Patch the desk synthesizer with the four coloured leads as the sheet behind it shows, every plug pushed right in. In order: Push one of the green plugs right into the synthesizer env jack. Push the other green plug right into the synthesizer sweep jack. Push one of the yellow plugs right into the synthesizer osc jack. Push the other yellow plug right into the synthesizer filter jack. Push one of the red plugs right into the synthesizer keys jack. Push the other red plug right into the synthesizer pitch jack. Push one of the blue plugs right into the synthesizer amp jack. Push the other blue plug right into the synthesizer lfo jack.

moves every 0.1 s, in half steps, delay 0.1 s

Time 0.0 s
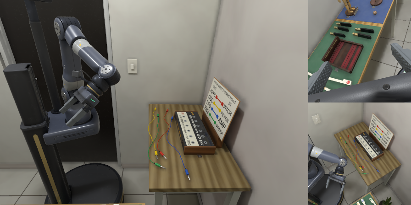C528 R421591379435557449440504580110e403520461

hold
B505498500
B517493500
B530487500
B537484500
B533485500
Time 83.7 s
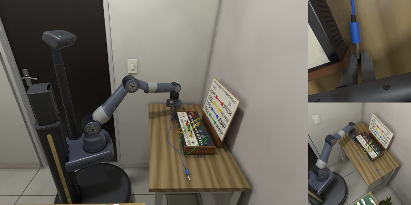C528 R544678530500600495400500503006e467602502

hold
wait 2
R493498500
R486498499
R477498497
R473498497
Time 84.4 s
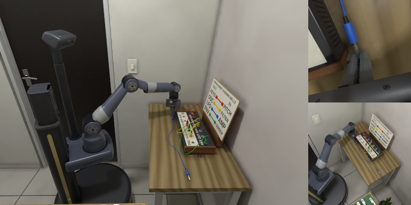C528 R543678530500600495400500503005e466601502

R476498498
R480500498501500502522
R487498498
hold
hold
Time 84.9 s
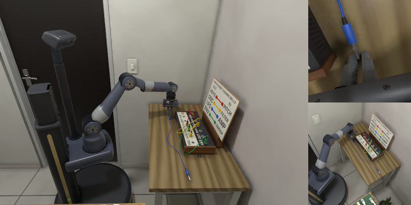C528 R538678530500600495400500503015e462597501

hold
hold
hold
hold
R500498493509500499500
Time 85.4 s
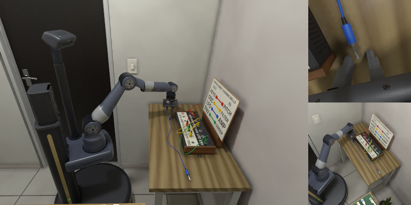C528 R538678530499600495400500503027e462597501

R501496486518498499500
R499494475527498498500
R501494469532500500500
R502496464537500499500
R501496462538498498500
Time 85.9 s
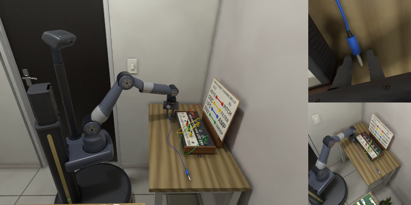C528 R538677524500599517400500502027e460593494

R501496467536498497500
R501500474532500500500
R499502482523500500500
R498500489516500500500
hold
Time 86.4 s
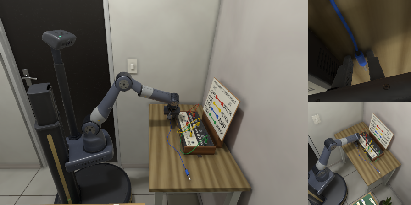C528 R538677518501590544400501501027e460591483

hold
R499500498
R499500498500500500473
hold
R497502499
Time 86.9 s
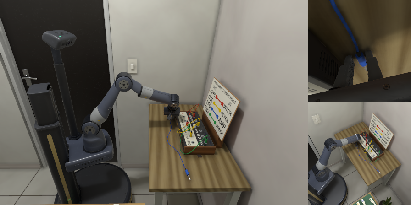C528 R538677517501589546400501501019e460591482

hold
hold
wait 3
R499480498
R501454497497498499500
R500432493488490491500
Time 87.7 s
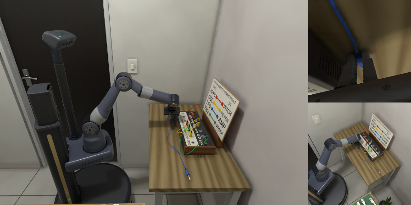C528 R538676517501589546400500501012e460591482

R498424489475480482500
R496430489466474474500
R495442487461470470500
R494446485458470469500
R494446485458470469500
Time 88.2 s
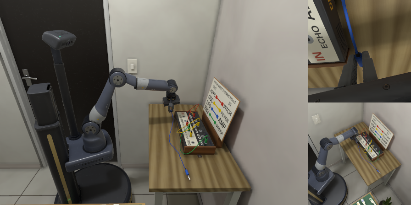C528 R538658515511596524403516481012e450585485

R492446486460468468500
R492446486460468468500
R496444486458470469500
R502444487458470469500
R511442487460470468500
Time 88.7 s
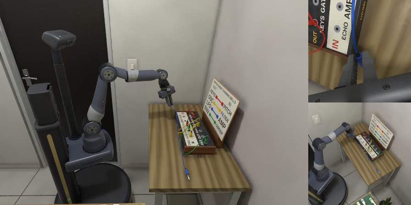C528 R537643511537593493421527446012e436579487

R521444488460470468500
R535450489458470469500
R547458489458468469500
R555466491459468466500
R559476490460470468500
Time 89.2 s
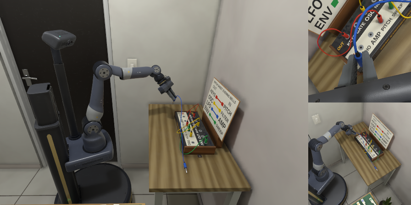C528 R544629508565572476449519416012e429577487

R562488491464472470500
R561500489469476474500
R548512490481484483500
R533518492493494492500
R515512494
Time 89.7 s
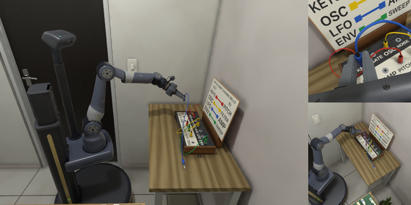C528 R559628506585546476472501404012e434578488

R503504498499500498500
hold
hold
hold
R497504479
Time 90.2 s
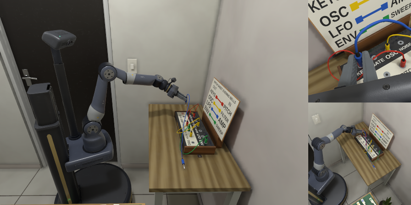C528 R562629506586545476473500404012e436579489

R494512462
R493526457
R494538462499500503500
R496548474
R498552485498502501500
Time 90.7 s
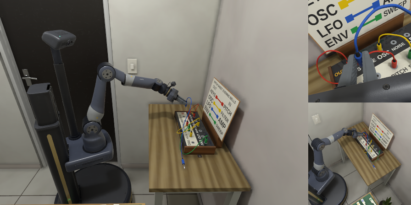C528 R560635498586546476473500404012e435578486

R498552492
R498546497
R500538496
R502530492
R507518484
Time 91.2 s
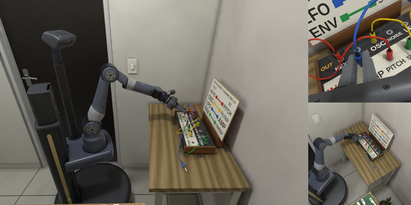C528 R560648496585546475472499404012e439580487

R509508481
R508502486
R501502495
R499506498
R500512500
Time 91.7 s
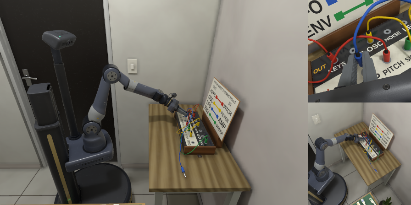C528 R562651493585546475472499404012e442581487

R500516500
R497514499
hold
R500506496
hold
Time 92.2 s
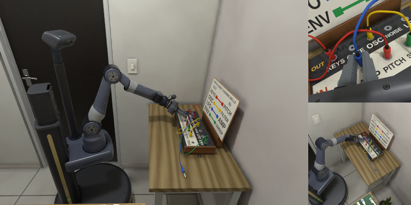C528 R562654493585546476473499404012e443582487

hold
R498514497
R498528497
R500534496
R500534496500500504500
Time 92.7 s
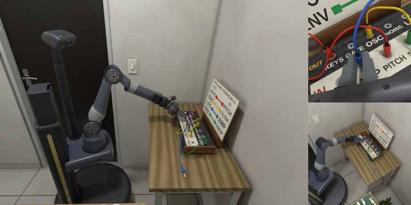C528 R562657493586546476473499404012e444582488

R501542495
R503538494501502509500
R501530495
hold
hold
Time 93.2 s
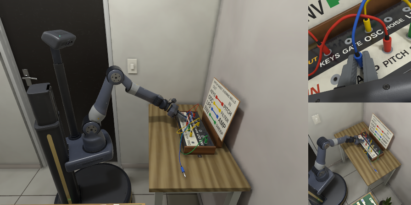C528 R562661493585547475473499404013e447584488

R497512495499500503500
R495502496500500500514
R495500496
hold
R499496498500500500500
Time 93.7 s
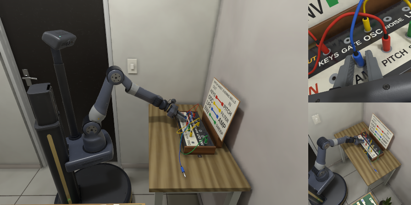C528 R562662493585546476473499404026e446584488

R496494500
R480484505
R462470506500502500500
R443452499506506499500
R430440488516512500500
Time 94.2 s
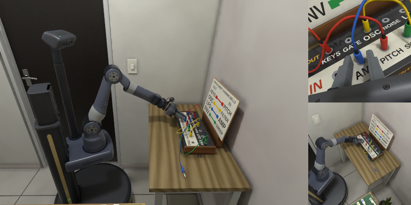C528 R558658494585546475472499404026e442581488

R426446469536528497500
R431464457555542495500
R439478452563550493500
R445484451565556492500
R449490449562558491500
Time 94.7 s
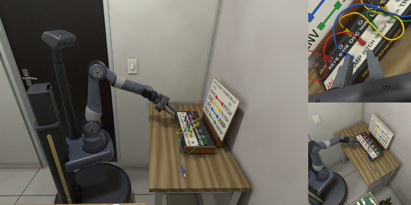C528 R540646486579553470448534422026e422575481

R452492447559560490500
R457494444557562487500
R463496441555564486500
R467498436554564485500
R470500434551566484500
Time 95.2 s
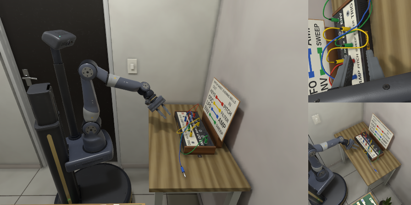C528 R527644471566564461428569490026e412573477

R476500433545566482500
R484502433544568481500
R490502432543570479500
R497504432541570478500
R504506432538572478500
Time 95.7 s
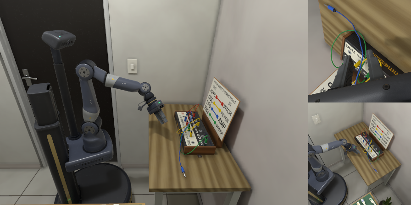C528 R522644453552572454459568560026e411573476

R510508434535574477500
R517508434532574476500
R521508437530574475500
R523510437527576475500
R527512440523578472500
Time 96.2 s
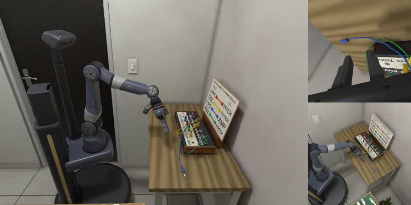C528 R525646435535578449525545586026e423575474

R531514442520578472500
R533516446518578471500
R536518446515576470500
R540522446513574471500
R544532444509564476500
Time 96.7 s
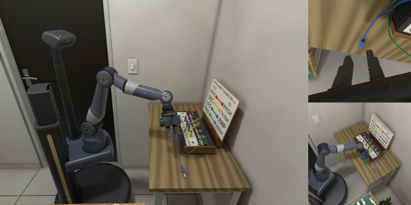C528 R533651419518581445586515549026e442581469

R542542445503546482500
R529540459501524490500
R514530476500508496500
R505514488
R501504497
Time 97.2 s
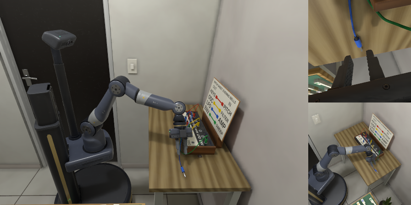C528 R542660407508582444599501516026e458590462

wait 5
R498498501
hold
hold
R497516490
R497534479
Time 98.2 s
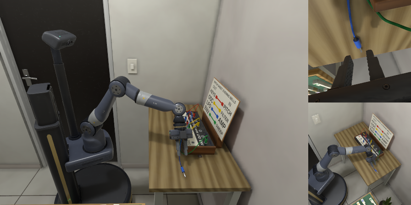C528 R542661407509582443599500516026e458591462

R498548473
R498552473
R500544477
R500534481
R501526486
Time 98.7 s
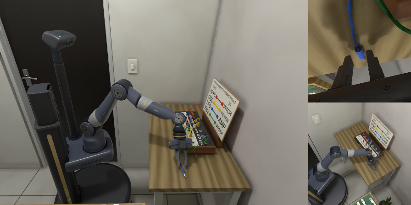C528 R542673400509582443599500516026e461594459

R501520486
R500510493
hold
R499504498500500500473
hold
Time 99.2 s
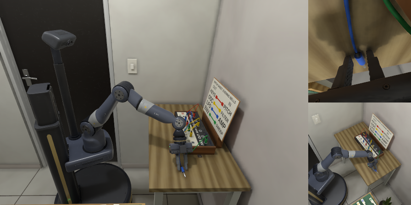C528 R542677398509582443599500516027e463596457

hold
hold
R502506499
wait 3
R501482502
R504456507503502498500
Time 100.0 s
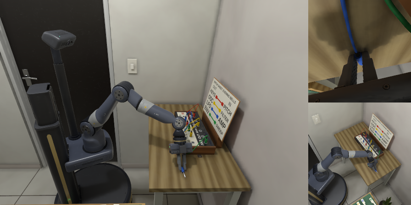C528 R542677398509582443599500516012e463596457

R508430514515512491500
R509422520528522481500
R509430523537530476500
R510442524542534473500
R513448525544534472500
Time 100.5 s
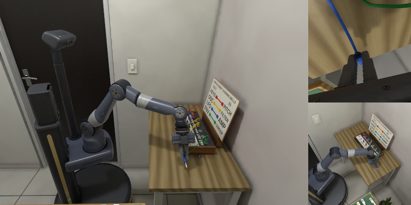C528 R544661402512590457599487500012e459593456

R515448526544534472500
R516448528544534472500
R517450529544536472500
R518450534544536472500
R520450534544536472500
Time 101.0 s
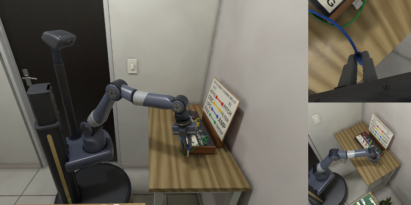C528 R549647409528595489586470459012e456592452

R523450535544534472500
R526452536544534472500
R525454539544534472500
R526456540542536473500
R529460541544536472500
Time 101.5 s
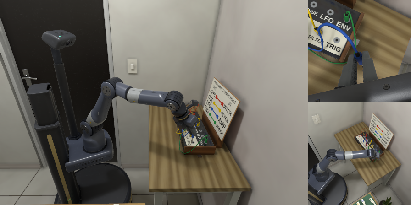C528 R556634418554583513558474423012e450588452

R531466544544534472500
R533478548539532475500
R534494550533528478500
R527510542521518485500
R516518528509508492500
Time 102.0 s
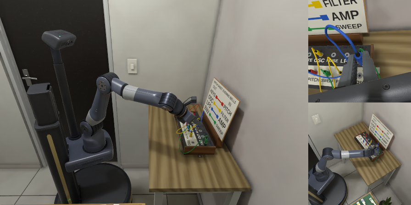C528 R565628431577561519527497404012e444584457

R506512515
R500504504
hold
hold
R515502514
R532504530
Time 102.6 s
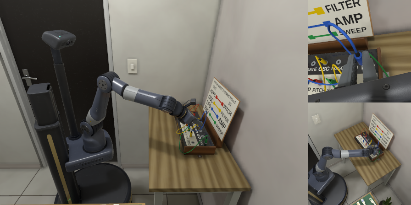C528 R567630434580557519523500403012e444583458

R541508538
R544510539
R545512541
R542518540
R538528536499500498500
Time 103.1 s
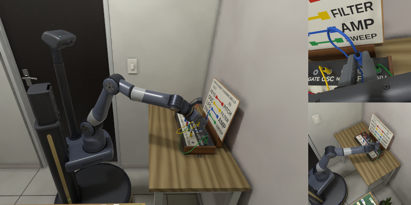C528 R578633444580558519523500403012e452587460

R533538529
R524548521
R514554512
R504550507
R499544503
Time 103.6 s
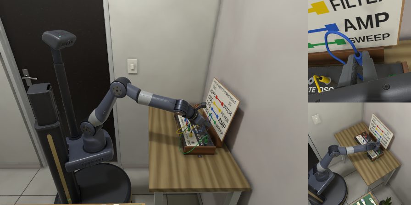C528 R586644450580557519523499403012e459592462

R490534499
R480524498
R474512499
R470504501
R479500501
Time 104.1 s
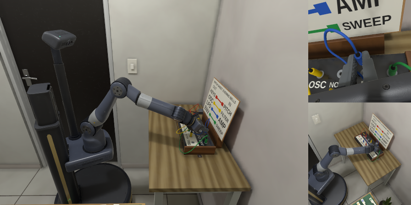C528 R583653451580557519523499403012e459592462

R492502498
R499508498
R499512498
R497514499499500498500
R497516499
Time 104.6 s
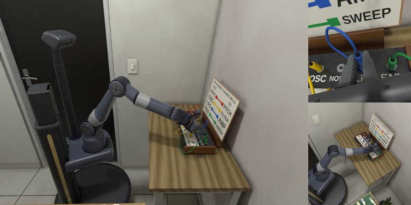C528 R581655451580557519523499403012e458591462

hold
hold
R500504500
hold
hold
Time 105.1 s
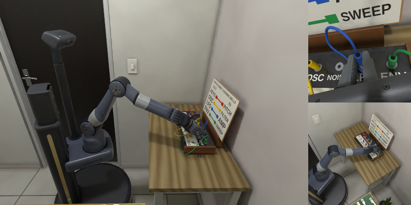C528 R581656451580557519523499403012e458591462

R499500498
R499500498
R499510498
R499520498
R499530498498500501500
R502538499499500503500
